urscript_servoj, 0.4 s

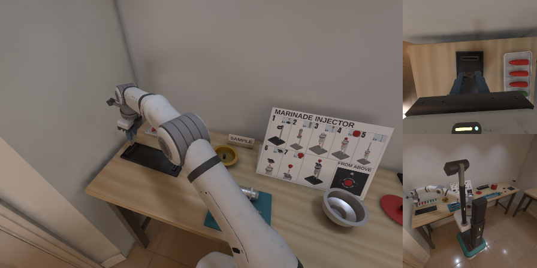R joints -54 57 47 7 64 -37, 494 634 134, 3 22 -98, 100 -3 2, 28. Torso joints 516. Base. Head 16 43. Camera 4 173 693, 70 20 -68, 27 -96 0
servoj([-0.9393, 1.0016, 0.8273, 0.1218, 1.1200, -0.6478])
rq_move(191)
set_torso([0.516])
set_base([0.000, 0.000, 0.0000])
set_head([0.2737, 0.7495])

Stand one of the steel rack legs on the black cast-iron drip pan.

servoj([-0.9640, 1.1740, 0.5934, 0.1290, 1.1517, -0.5547])
rq_move(255)
set_base([0.000, 0.000, 0.0001])
